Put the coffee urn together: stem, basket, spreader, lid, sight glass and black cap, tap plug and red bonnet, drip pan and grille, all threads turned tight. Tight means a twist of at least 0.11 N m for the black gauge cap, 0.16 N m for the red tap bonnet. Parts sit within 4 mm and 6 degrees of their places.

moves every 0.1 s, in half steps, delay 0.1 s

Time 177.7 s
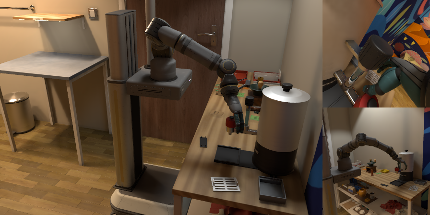C525 R567625473514599496495497400051t517511605i520575605m506575605e495550535

R474502505t490489499
R475502509t493487499
R481502513t497486499
R484500517t501486499
R489500522t504488499e483494507
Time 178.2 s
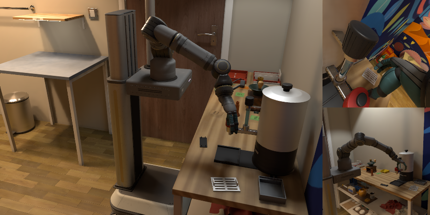C525 R562625473513599496496497400055t504508604i520575605m506575605e491548536

R492500523t506490499
R496498524t507492499
R500498525t508494499
R505498526t509497500
R510498522t509498500
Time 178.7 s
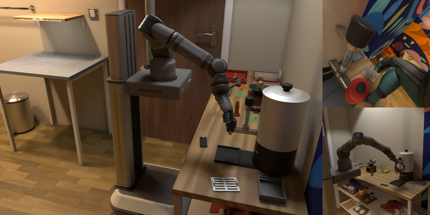C525 R560625477513599496496496400064t507498603i520575605m506575605e488547538

R512498522t508500500
R512500515t508502501
Rt507503501
Rt506504501
Rt505505500
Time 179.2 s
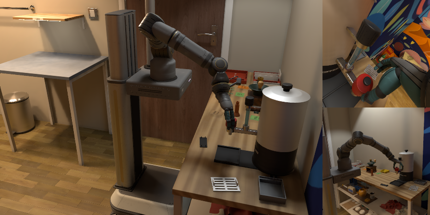C525 R561625480513599496496496400065t513497604i520575605m506575605e489546538

Rt505506500
Rt505506500
Rt505506500
R510498499t504506500
R515498502t504507500
R521498503
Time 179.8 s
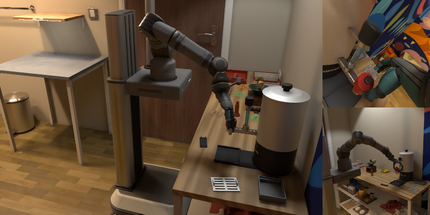C525 R561625481513599496497497400061t512501604i520575605m506575605e489546538

R525498501
R526500497t506507501
R527500493
R524500489t505508501
R523500486t504510501
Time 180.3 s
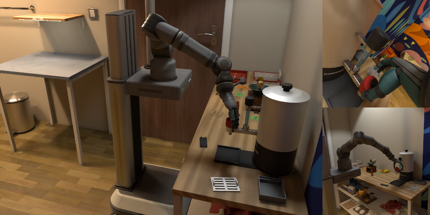C525 R565625482513599496497497400062t515500604i520575605m506575605e492546538

R518498483t502510500
R515498479t500509500
R510498477t498508500
R505500474t496506500
R501500473t495505500
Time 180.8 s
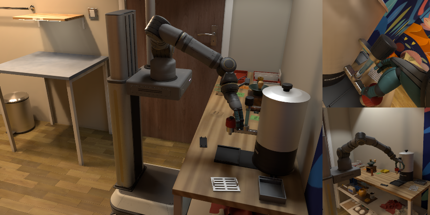C525 R569625478514599496496497400057t518506605i520575605m506575605e495548536

R495500474t494504500
R491500475t493503500
R486498477t492502500e491508496
R482500480t491501500e487508497
R477500483t490500500
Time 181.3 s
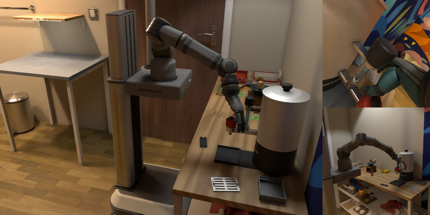C525 R569625475514599496496497400054t518508605i520575605m506575605e496550535

R474500488t489498499
R473500493t488495499
R475500499t489492499
R476502504t491489499
R477502508t494487499
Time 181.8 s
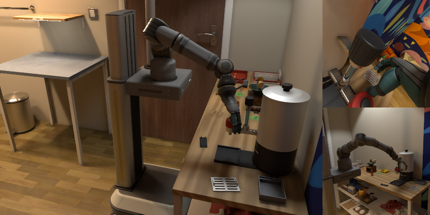C525 R564625472514599496496497400050t509512605i520575605m506575605e493550536

R479502514t497487498
R484500517t500487498
R487500522t503488499
R494500522t506490499
R496500524t508492500
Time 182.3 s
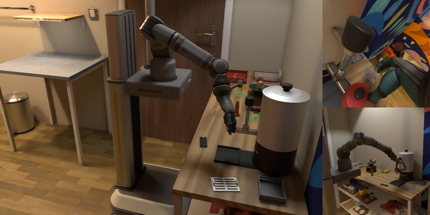C525 R560625475513599496496497400062t505500603i520575605m506575605e489547537

R500498525t509496500
R504498524t509499500
R511498524t509500500
R514500521t509502500
R519500518t509504500
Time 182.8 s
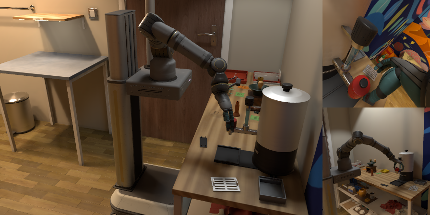C525 R560625479513599496496496400064t510499603i520575605m506575605e489546538

R523500517t509504500e509504495
R526498512t510503501e511506493
R529498509t511502501
R532498504t513502501
R535500499
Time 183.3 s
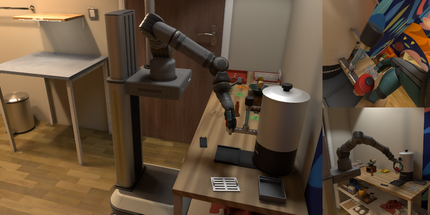C525 R563625482513599496497497400061t509501604i520575605m506575605e490546538

R531500492t512505500
R527500484t510506500
R520500482t504506500
R516500483500500500500
R527500493499488504500t499502500
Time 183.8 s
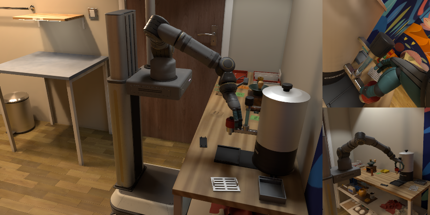C525 R568625480513599496496497400058t522505604i520575605m506575605e494547537

R538498502500474506500t495503500i500499500m500499500
R532498518500464508500t492499500
R517498531501460510500t492500500i500498500m500497500
R497500536501458510500e469490508
R485500535499456511500t498501500i500497500
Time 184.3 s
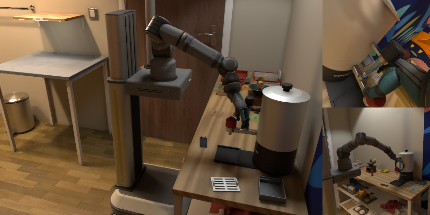C525 R572625482509600498514497401054t514507604i520574605m506574605e496548536

R477500529499456511500m500498500
R473500522499456511500t499502500i500497500m500497500
R470500510501456510500t500505500m500498500
R469500500501458510500t500512500i499495500m500496500
R476500496500468508500t500500501i500499500m500499500
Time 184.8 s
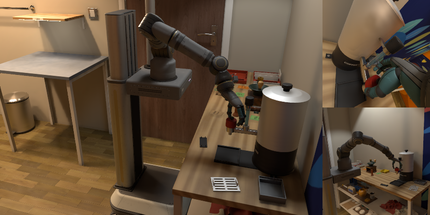C525 R567625486503600500542499409048t513510604i520570605m506570605e488546538

hold
hold
Rt500503499i500497500m500497500
Rt500503499i500495500m500495500
Rt500504499i500495500
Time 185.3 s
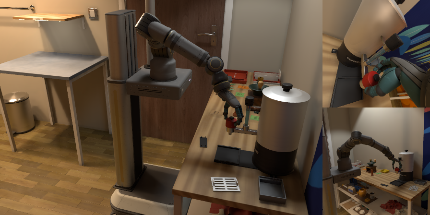C525 R565625486500600500552500414043t513512604i520567605m506568605e485546539

Rt500504500i500495500m500495500
Rt500504500i500495500m500495500
Rt500504500i500495500
Ri499498500m500498500
Rt501513498i499495499m499495498
Rt502522495i499490498m499490497
Rt502523494i499489497m499489496
R502500499500508500500t502524493i499487497m500487496
R502500499500540500500e524496498
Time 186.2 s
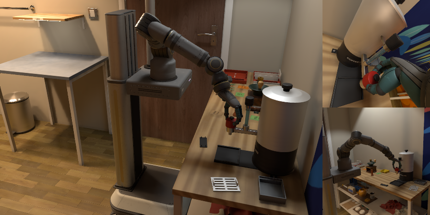C525 R565625486500600500551500414032t513517604i520561605m505562605e485546539

R500500500500580500500
R500500500500612500500i498488497
R500500500500630500500e594506487
R499498498498636501500
R498500501498632501500t510523494m499486496
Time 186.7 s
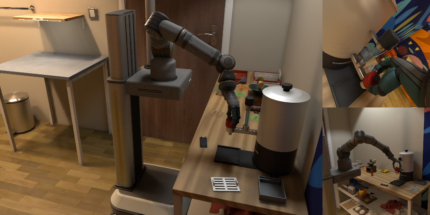C525 R565625486501600501490501401031t506518604i522560605m506563605e498546537

R496498501499600502500
Rt515524493
R503498503t517524493i496488497
Rt519524493
hold
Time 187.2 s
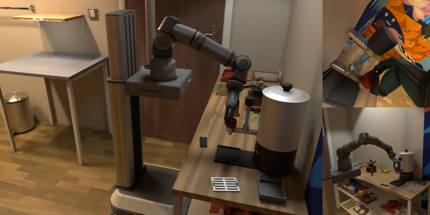C525 R564625486499600500449499414028t504519603i521561605m506559605e508549536

Rt519523493i497486497m499490497
Rt514518496i498489498m499493498
Rt505506499i499496499m500497499
Rt500499500i500500499m501500500
Rt500498500i500501500m500501500
Rt501498500i500502500m500502500
Rt501498500i500502500m500502500
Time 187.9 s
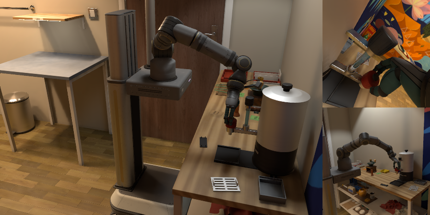C525 R564625486499600500448499414032t502518603i521563605m506561605e508549536

Rt503494501i500505500m500505500
Rt507491501i500508500m500508500
Rt507493501i500505500m500508500
Rt506497501i500501500m500503500
R500498500
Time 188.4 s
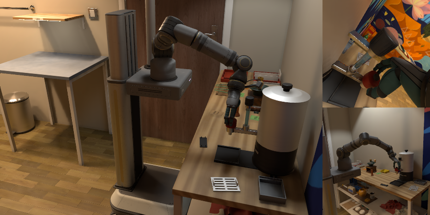C525 R565625486500600500448500414048t509509604i521570605m505570605e508549536

R500486500t502500500
R500470500
R500450500t501500500
R500434500e489478511
R502434499
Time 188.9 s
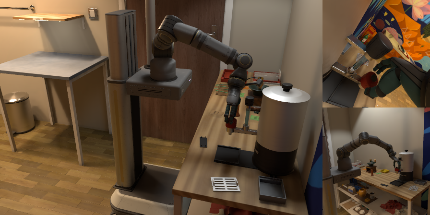C525 R565622486500600500449500414048t512509604i521569605m505570605e508547537

R500444500
R502464499
R500480500
hold
hold
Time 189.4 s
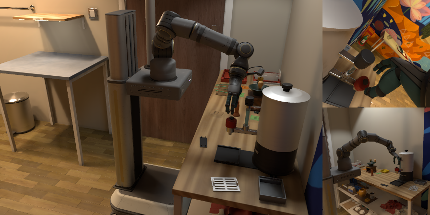C525 R565612486500600500449500414048t512509604i521569605m505570605e506544539

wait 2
Rt500499500i499502500
Rt500489500i499513498m500507499
Rt500475496i499527493m499521496
Rt499468490i498534487m499533490
Rt499471485i498527486m498531488
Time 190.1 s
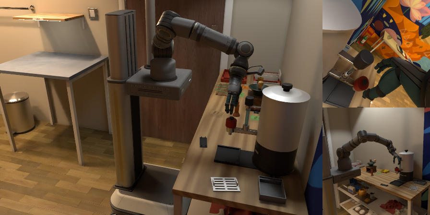C525 R565612486500600500449500414070t512498604i520583603m505578604e506544539

Rt499483488
Rt501493493m499510493
Rt501497497m500504497
hold
B500497500
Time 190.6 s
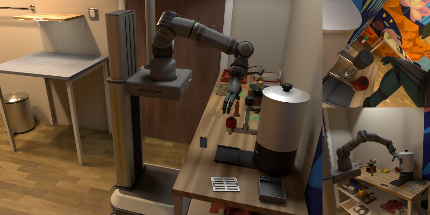C525 R565612486500600500449500414081t512470590i518609590m503610591e506544539

B500490500
B500480500
B500468500
B501458501
B501449501
